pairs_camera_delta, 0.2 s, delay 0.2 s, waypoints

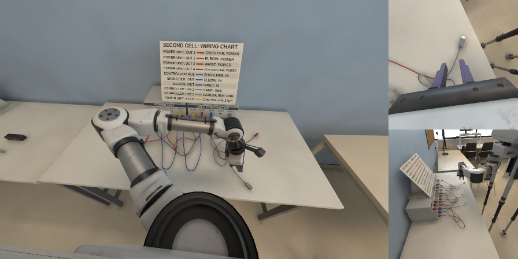R 204 158 567, 35 71 61, -34 71 -62, 30. Base. Head 5 49. Camera 632, 0 -66 -75

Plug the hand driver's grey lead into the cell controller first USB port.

position x=+51 y=+63 z=-11 rotation rx=+0.1 ry=+13.9 rz=+17.0 | base forward=+0 left=+0 turn_left=+0.0 | head pan=-0.8 tilt=+0.0
